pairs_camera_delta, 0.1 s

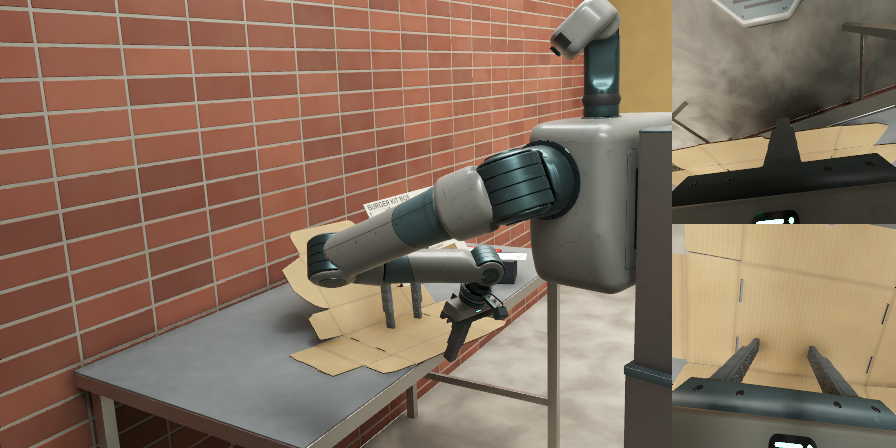R 183 253 1785, 12 98 13, -78 17 -61, 90. L 270 308 1571, -20 84 50, -78 17 -60, 0. Base. Camera 624, -6 -98 -20

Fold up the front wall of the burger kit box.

R: position x=+2 y=+8 z=+2 rotation rx=+0.1 ry=+0.1 rz=-0.3 grip=+1 | L: position x=-8 y=-22 z=+4 rotation rx=+0.2 ry=-0.1 rz=+0.0 | base forward=+0 left=+0 turn_left=+0.0
